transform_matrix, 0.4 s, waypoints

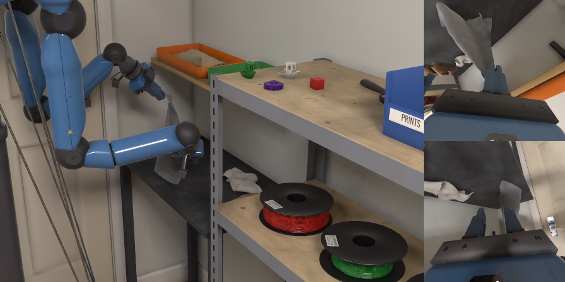R 459 -154 150, 35 67 -65, -88 47 0, 40. L 480 79 298, 69 -1 -72, 57 61 55, 2. Base. Camera -366 -1725 899, 47 81 -36, 86 -50 0
right matrix: -0.302 -0.885 0.354 0.459 -0.575 0.466 0.673 -0.154 -0.761 0.000 -0.649 0.150; gripper: 0.040
left matrix: -0.437 0.572 0.694 0.480 0.791 0.612 -0.007 0.079 -0.429 0.546 -0.720 0.298; gripper: 0.002
base: 0.000 0.000 0.000

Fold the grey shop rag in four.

right matrix: -0.246 -0.885 0.395 0.451 -0.478 0.465 0.745 -0.136 -0.843 -0.005 -0.538 0.142
left matrix: -0.377 0.451 0.809 0.482 0.769 0.640 0.002 0.101 -0.517 0.623 -0.588 0.343; gripper: 0.000
